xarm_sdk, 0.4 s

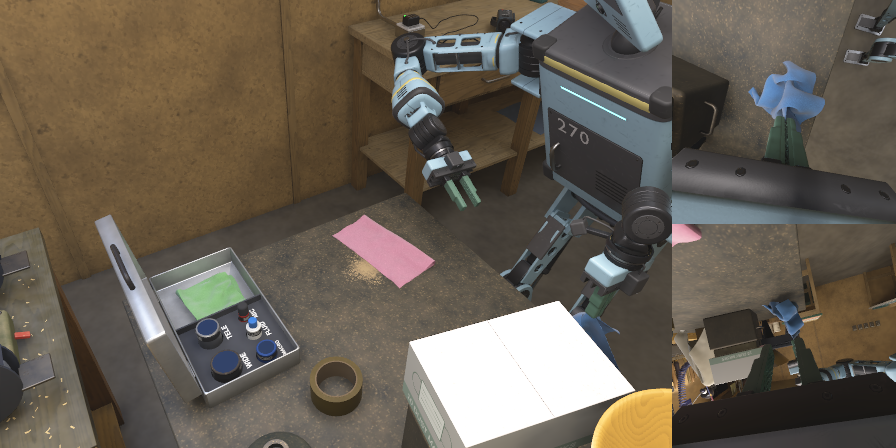R 412 -51 171, 9 92 -38, -99 10 0, 28. L 441 317 191, 11 -1 -99, -99 2 -11, 1. Base. Camera 1155 638 930, -38 -66 -65, -87 50 0
right.set_servo_cartesian([412.0, -51.4, 171.0, 179.4, 67.7, -96.4])
right.set_gripper_position(214)
left.set_servo_cartesian([441.1, 316.7, 191.3, -173.7, -0.2, -91.1])
left.set_gripper_position(12)
base.move(0.0, 0.0, 0.0)

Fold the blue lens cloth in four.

right.set_servo_cartesian([412.0, -51.5, 171.3, 179.5, 67.7, -96.3])
left.set_servo_cartesian([442.5, 295.7, 212.7, -179.9, 0.2, -90.2])
left.set_gripper_position(20)
